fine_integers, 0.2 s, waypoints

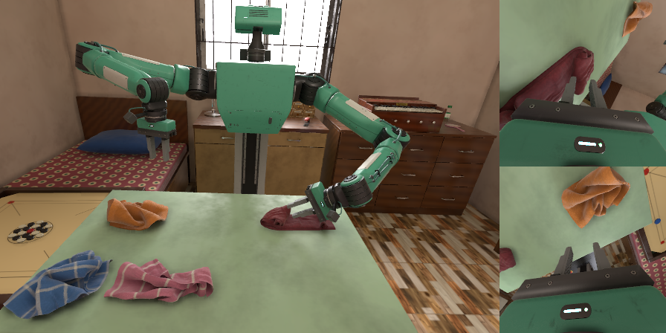R 483 -311 985, 0 0 -100, -34 -94 0, 41. L 551 133 838, -33 -76 -56, -24 -51 83, 27. Base. Camera 1306 -35 1320, -92 2 -40, 0 100 4
48303,-31125,98450,-30941,5407,-75,4058,55065,13293,83796,21282,-4583,-2249,2663,0,0,0

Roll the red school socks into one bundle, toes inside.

48304,-31091,98460,-30929,5403,-73,4057,54635,12511,84516,22388,-5103,-1991,3163,4,-9,0
